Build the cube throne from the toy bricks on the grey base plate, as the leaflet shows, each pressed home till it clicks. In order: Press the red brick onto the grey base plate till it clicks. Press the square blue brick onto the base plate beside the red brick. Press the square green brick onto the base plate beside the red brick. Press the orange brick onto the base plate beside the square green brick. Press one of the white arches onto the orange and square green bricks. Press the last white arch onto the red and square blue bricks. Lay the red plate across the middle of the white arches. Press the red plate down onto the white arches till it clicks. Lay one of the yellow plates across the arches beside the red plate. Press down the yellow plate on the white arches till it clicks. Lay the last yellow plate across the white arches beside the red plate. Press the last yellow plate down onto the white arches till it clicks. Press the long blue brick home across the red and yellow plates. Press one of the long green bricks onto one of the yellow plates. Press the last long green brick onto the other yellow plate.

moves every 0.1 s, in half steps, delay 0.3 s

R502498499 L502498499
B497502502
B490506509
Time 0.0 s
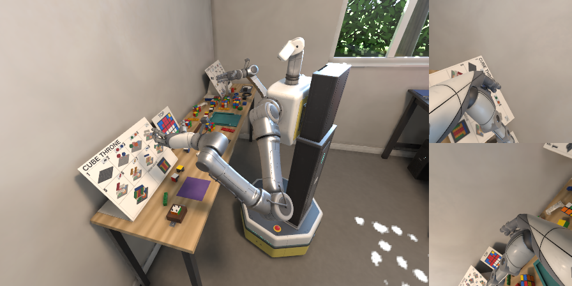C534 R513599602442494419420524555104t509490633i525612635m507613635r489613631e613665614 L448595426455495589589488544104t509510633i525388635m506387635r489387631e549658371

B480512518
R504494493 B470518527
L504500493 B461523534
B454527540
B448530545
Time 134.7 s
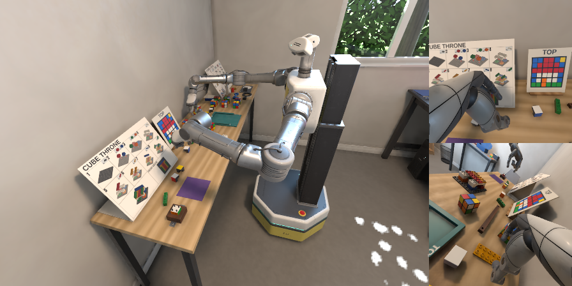C534 R452661590502600499474500404030t514517625i517579623m507547580r489543571e541610624 L452636456499587550600499504025t514478634i516421636m507453580r489457571e546608378

R502560499t500501499i499503501
R502550501t500501500i500501500
R504534501
R504516501
R504506499
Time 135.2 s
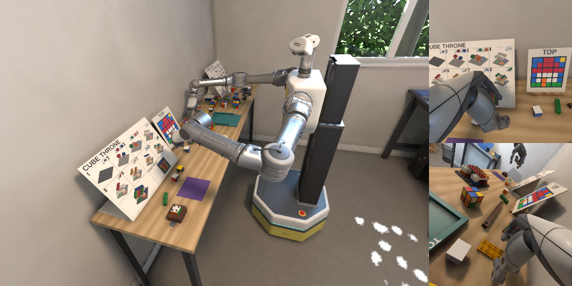C534 R452670590502600499474500403027t515520622i517579623m507547581r489543572e541613622 L452636456499587550600499504025t514478634i516421636m507453580r489457571e546608378

hold
hold
hold
Rt500503500i500497500
Rt501505500i501495500
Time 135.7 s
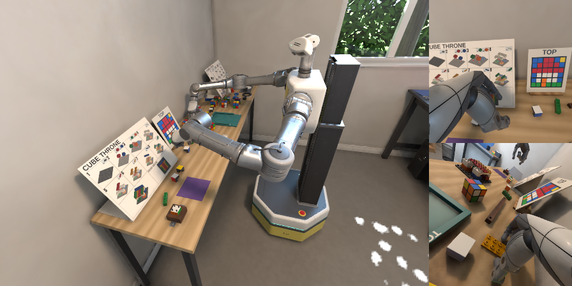C534 R452676590502600499475500403027t515521622i517580623m507547581r489543572e541616621 L452636456499587550600499504025t514478634i516421636m507453580r489457571e546608377

hold
Rt501505500i501496500
Rt501504500i500496500
Rt501505500i500496500
Rt501505500i500496500
Rt501505500i501496500
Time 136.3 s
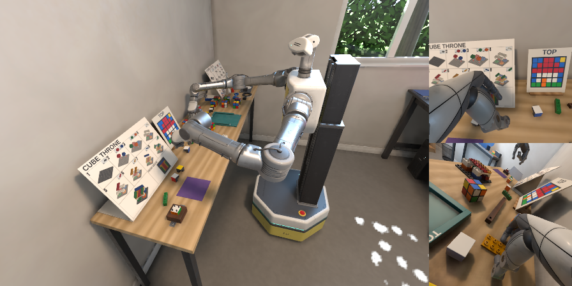C534 R452676590502600499475500403018t516527622i518574623m507547581r489543572e541616621 L452636456499587550600499504025t514478634i516421636m507453580r489457571e546608378

Rt500502499i500497499m500500499r500500499
Rt500504498i500496498m500500497r500500498
Rt501506498i501494498m500500497r500500497
Ri501495499m500500497r500500497
Rm500500497r500501497
Rt501508498i501494498m500500497
Rt501508498i501493498m500500497r500501498
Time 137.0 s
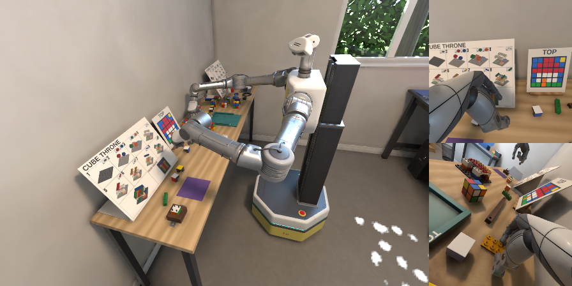C534 R452676590502600499474500403013t516530622i518571623m507547578r489543569e541616621 L452636456499587550600499504025t514478634i516421636m507453580r489457571e546608378

R504498501t501509498i501492497r500501497
R504496501t501510498i501491497m500500498
R504492501t501511497m500501498r500500498
R504488501t501511496i502490496m500501498r500500498
R502482501t501512496i502488495m500501498r500501498
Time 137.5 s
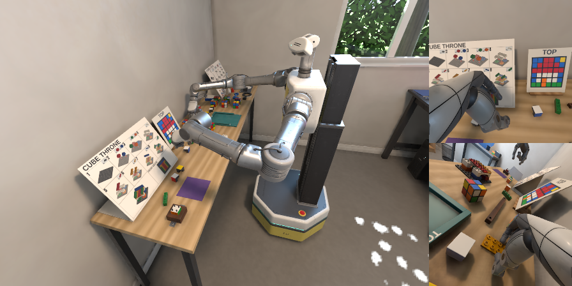C534 R452675590502600499474500403013t516530622i518571623m507547573r489545565e541616621 L452636456499587550600499504025t514478634i516421636m507453580r489457571e546608378

R502472501t501512496m500500498
R504450499t501513496i502487495m500500498r500501499
R506422500t501513496m500500498r500500499
R514406487t501513496r500500499
R527406464500502500500t501513496e513460527
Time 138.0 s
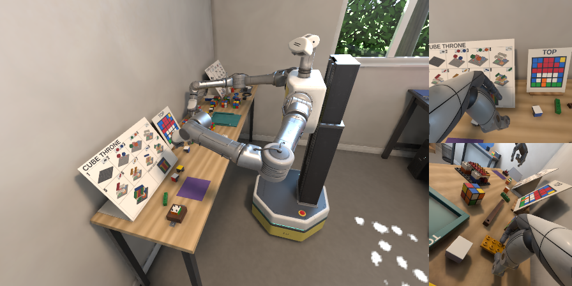C534 R452671590502600499474500403013t516531622i518571624m507548570r489546562e541614622 L452636456499587550600499504025t514478634i516421636m507453580r489457571e546608377

R540430441500506500500t501513496r500501499e519466535
R554462422500508500500t501513496
R562486410498508499500t501513496i502486494
R565496406498508499500t501513496
R565500405498508499500t501513496
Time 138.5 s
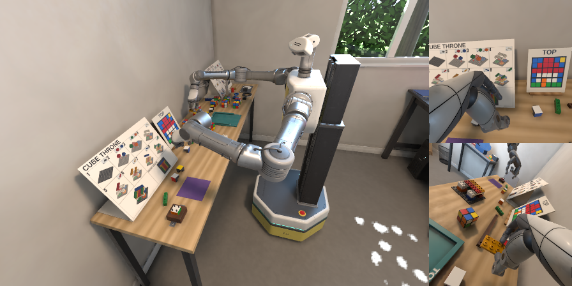C534 R458650581501600500472501404013t516531622i518571624m507548568r489547561e544605629 L453636456499587550600499504025t514478634i516421636m507453580r489457571e546608377

R565500405498508499500t501513496
R565500405498506499500t501513496
R563498406498506499500t501513496e493500490
R563498406498508499500t501513496e488498484
R565498405498508499500t501513496e482498476
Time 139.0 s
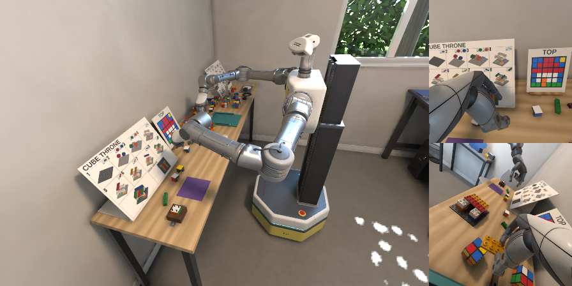C534 R475649555501600500464501407013t516531622i518571624m507548568r489547560e549605635 L452636456499587550600499504025t514478634i516421636m507453580r489457571e546608378

R565500406498508499500t501513496
R563502406498508501500t501514496
R558516415500508500500t501514496
R548538429500506500500t501514496
R532548453t501513495
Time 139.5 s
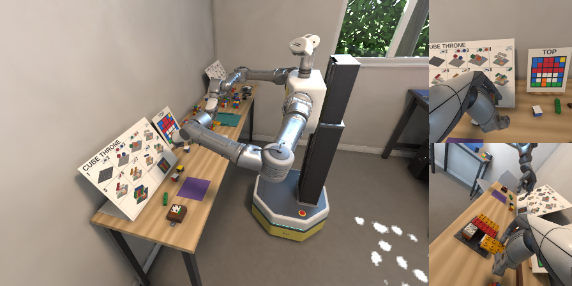C534 R491650530502600500458500409013t516530623i518571624m507548568r489547560e545604630 L452636456499587550600499504025t514478634i516421636m507453580r489457571e546608378

R518542480t501513495
R505524497t501513495
R501512502t501513496
R501504502t501513496
Rt501513496
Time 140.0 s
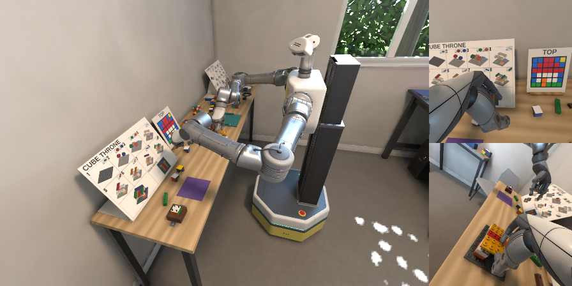C534 R500659516501600500455500411013t516531622i518571624m507548568r489547560e541612622 L452636456499587550600499504025t514478634i516421636m507453580r489457571e546608378

R502500501t501513496
Rt501513496
R502498501500502500500t501513495
Rt501513495
Rt501513496
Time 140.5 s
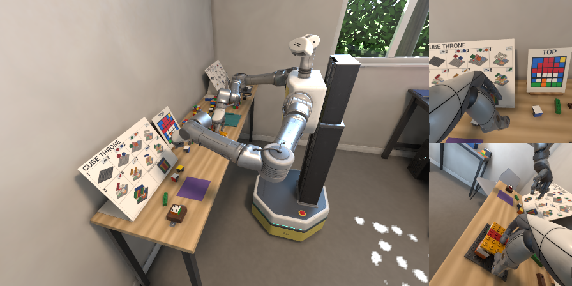C534 R500661516501600500455500411013t516530623i518571624m507548568r489547560e541614622 L452636456499587550600499504025t514478634i516421636m507453580r489457571e546608378

Rt501513496
Rt501513496
R501500502498500499500t501513496
R501500504495500494500t501513496
R499502504492500491500t501513496
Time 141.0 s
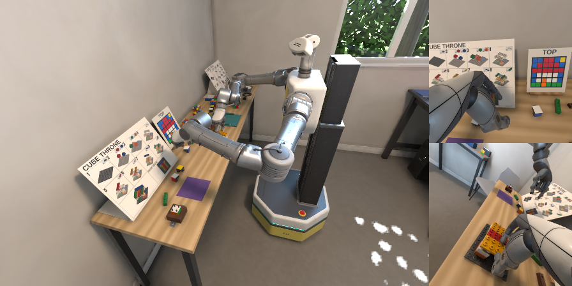C534 R500660516501600500454500411013t516530623i518571624m507548568r489547560e541614622 L452636456499587550600499504025t514478634i516421636m507453580r489457571e546608378

R499502502492500491500t501514496
R501504502494500492500t501514496
R501506502t501514495
R502506501t501513495
Rt501513495
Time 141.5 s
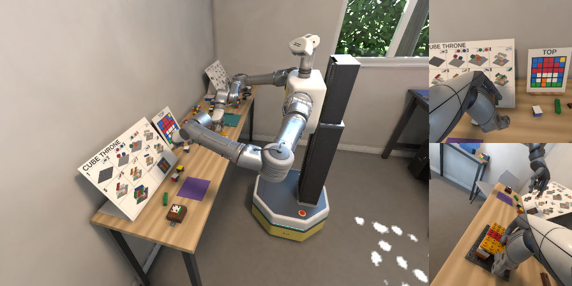C534 R500661516507600495454499411013t516530623i518571624m507548568r489547560e542615623 L452636456499587550600499504025t514478634i516421636m507453580r489457571e546608378

R502502499t501513496
R502502501t501513496
R502502501t501514496
Rt501514496
Rt500514496
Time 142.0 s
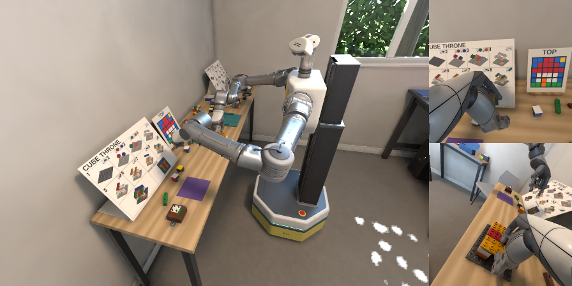C534 R500663516508599494454499411013t516530623i518571624m507548568r489547560e542616623 L452636456499587550600499504025t514478634i516421636m507453580r489457571e546608378

Rt500514495i502487495
Rt501514495
Rt501514495
Rt501514495
R503500503t501514495
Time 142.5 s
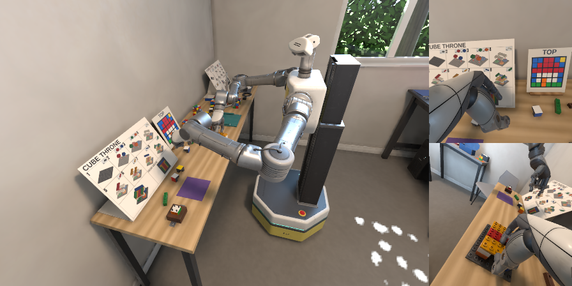C534 R499663516508599494454498411013t516530623i518570623m507548568r489547560e542617623 L452636456499587550600499504025t514478634i516421636m507453580r489457571e546608378

R503496503t501514495
R502494501502502499500t500514495
R501494498504502499500t500514496
R501498498505502497500t500514496
R502500501t500514496
Rt500514495
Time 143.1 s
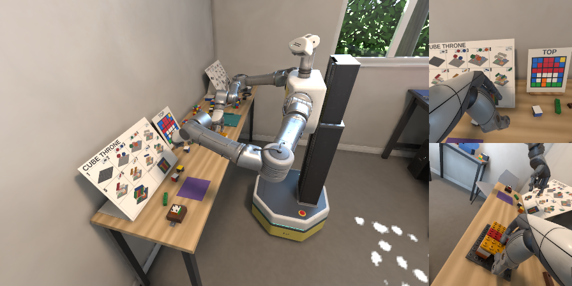C534 R499662516509599495453500412013t516530623i518571624m507548568r489547560e542616623 L452636456499587550600499504025t514478634i516421636m507453580r489457571e546608378

R502500501t500514495
R502502501t500514495
R502504501t500514495
Rt500514495
Rt500514495
Rt500514495
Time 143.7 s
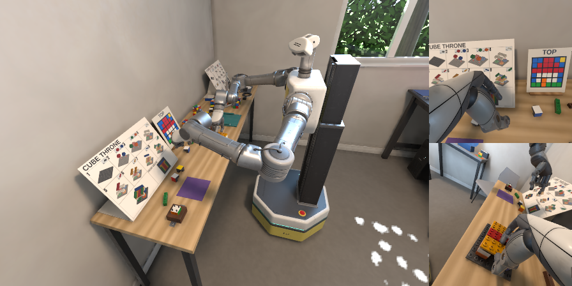C534 R499662516510599496453502412013t516530623i518571624m507548568r489547560e541615621 L453636456499587550600499504025t514478634i516421636m507453580r489457571e546608378

Rt500514495
Rt501514495
Rt501515495i502488495
Rt501515495
Rt500507498i501494498
Rt500499500i500500501
R501500502i500501500
Rt500499500
R502498501t500499500i500502500
